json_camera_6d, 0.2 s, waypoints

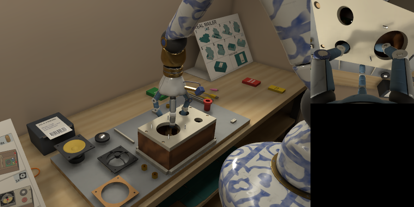R 54 43 883, 1 88 48, -87 24 -42, 71, tips 0 -44 146, 37 22 147, -37 22 146. Base. Camera 584, 0 -87 -49
{"arm": {"position": [0.054, 0.043, 0.883], "rotation": [0.485, 0.416, -0.769, -0.875, 0.236, -0.423], "gripper": 0.071, "thumb": [0.000, -0.044, 0.146], "index": [0.037, 0.022, 0.147], "middle": [-0.037, 0.022, 0.146]}, "base": [0.000, 0.000, 0.000]}

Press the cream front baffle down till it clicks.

{"arm": {"position": [0.054, 0.036, 0.879], "rotation": [0.485, 0.417, -0.769, -0.875, 0.236, -0.423], "gripper": 0.071, "thumb": [0.000, -0.044, 0.146], "index": [0.038, 0.022, 0.147], "middle": [-0.038, 0.022, 0.146]}, "base": [0.000, 0.000, 0.000]}
